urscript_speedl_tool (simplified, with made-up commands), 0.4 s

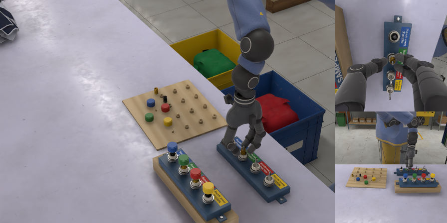R 177 1147 1253, 1 100 0, 87 -1 49, 18, tips 0 -21 177, 15 19 178, -15 20 178. Base. Camera 2124, -3 62 78, 100 4 0

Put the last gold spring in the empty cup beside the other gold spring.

speedl(in_tool([0.031, -0.027, -0.206, 0.00, -0.01, 0.05]), a=5)
rq_move(225)
set_thumb([0.000, 0.000, 0.000])
set_index([0.000, 0.000, 0.000])
set_middle([0.000, 0.000, 0.000])
set_base([0.000, 0.000, 0.000])
